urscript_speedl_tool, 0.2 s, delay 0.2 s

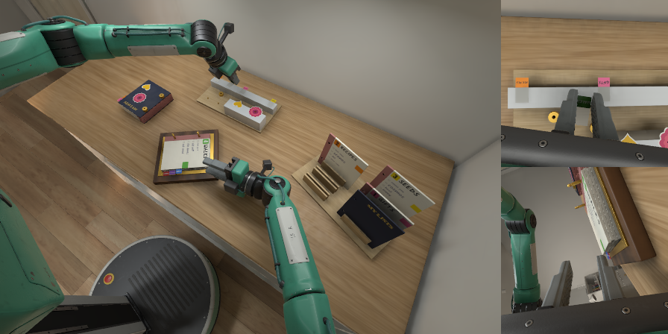R -134 584 330, -89 10 45, 2 99 -17, 31. L -77 577 682, 29 91 30, 73 -1 -68, 18. Base. Camera 659, -2 87 49, 100 3 0

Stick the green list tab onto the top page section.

speedl(in_tool([0.044, -0.034, -0.217, -0.43, 0.10, -0.57]), a=5) # right
rq_move(199) # right
speedl(in_tool([-0.137, 0.139, -0.107, -0.55, 0.00, 1.23]), a=5) # left
rq_move(218) # left
set_base([0.000, 0.000, 0.00])
